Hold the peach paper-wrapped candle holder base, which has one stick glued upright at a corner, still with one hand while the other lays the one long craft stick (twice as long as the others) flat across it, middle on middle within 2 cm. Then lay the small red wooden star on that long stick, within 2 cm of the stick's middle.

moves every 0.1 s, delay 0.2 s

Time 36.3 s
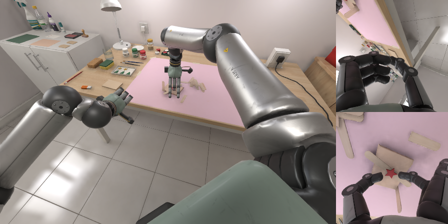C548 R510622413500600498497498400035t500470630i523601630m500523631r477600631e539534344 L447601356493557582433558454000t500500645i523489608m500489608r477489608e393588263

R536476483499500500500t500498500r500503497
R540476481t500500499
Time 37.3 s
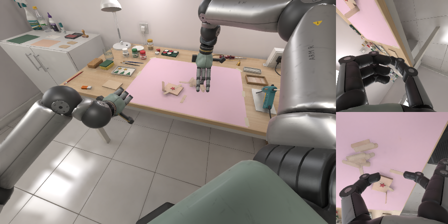C548 R542601398500600498497498400048t500466629i523601631m500532631r477600631e577519335 L447601356493557582433558454000t500500645i523489608m500489608r477489608e392588264

hold
hold
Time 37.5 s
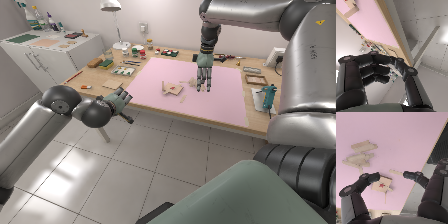C548 R543601398500600498497498400048t500466629i523601631m500532631r477600631e578518335 L447601356493557582433558454000t500500645i523489608m500489608r477489608e392588263

hold
hold
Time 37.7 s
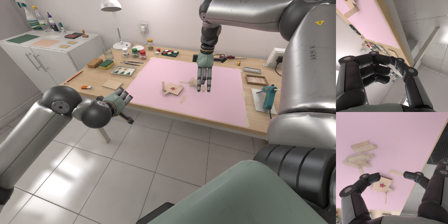C548 R543601398500600498497498400048t500466629i523601631m500532631r477600631e577518335 L447601356493557582433558453000t500500645i523489608m500489608r477489608e393588263

hold
hold
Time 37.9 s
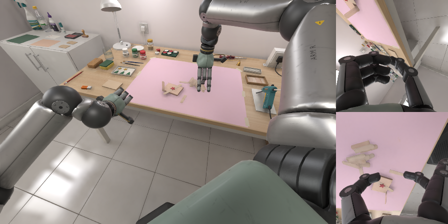C548 R543601398500600498497498400048t500466629i523601631m500532631r477600631e577518335 L447601356493557582433558454000t500500645i523489608m500489608r477489608e393588264

hold
hold
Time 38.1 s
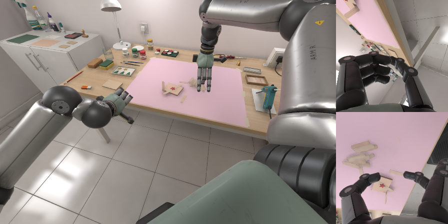C548 R543601398500600498497498400048t500466629i523601631m500532631r477600631e577518335 L447601356493557582433558454000t500500645i523489608m500489608r477489608e393588264

hold
hold
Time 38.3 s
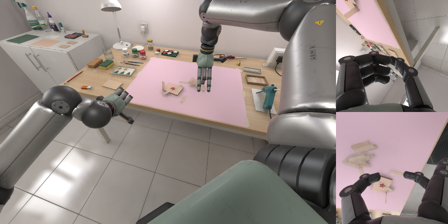C548 R543601398500600498497498400048t500466629i523601631m500532631r477600631e577518335 L447601356493557582433558454000t500500645i523489608m500489608r477489608e393588264

done
